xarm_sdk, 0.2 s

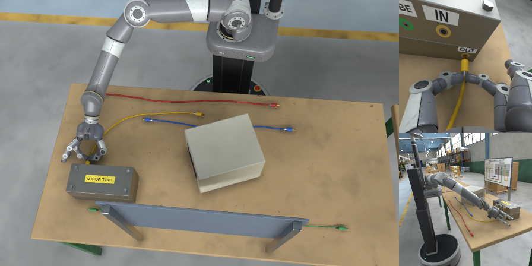R 673 -538 882, 75 -5 -66, 9 -98 18, 2, tips 0 -15 159, 30 95 176, 0 10 162, -30 95 176. Base. Camera 1115 97 2408, -39 -11 -91, -19 98 -3
arm.set_servo_cartesian([672.7, -537.7, 881.7, 165.0, -46.9, 16.5])
arm.set_gripper_position(12)
arm.move_thumb(0.0, -15.4, 159.3)
arm.move_index(30.3, 94.7, 176.2)
arm.move_middle(0.0, 10.0, 161.9)
arm.move_ring(-30.3, 94.9, 176.2)
base.move(0.0, 0.0, 0.0)

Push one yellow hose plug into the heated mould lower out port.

arm.set_servo_cartesian([677.2, -537.3, 881.4, 165.0, -46.9, 16.5])
arm.set_gripper_position(2)
arm.move_thumb(0.0, -5.8, 153.6)
arm.move_index(30.3, 94.6, 176.3)
arm.move_middle(0.0, -4.0, 152.9)
arm.move_ring(-30.3, 94.8, 176.3)
